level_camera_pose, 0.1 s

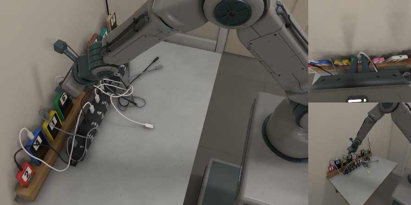R -266 708 563, -65 73 20, 30 0 96, 11. Base. Camera 891, 0 81 58, 100 1 0
R433677391435573520530500596011 B500500500

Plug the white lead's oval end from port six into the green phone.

R433678391434573520529500596000
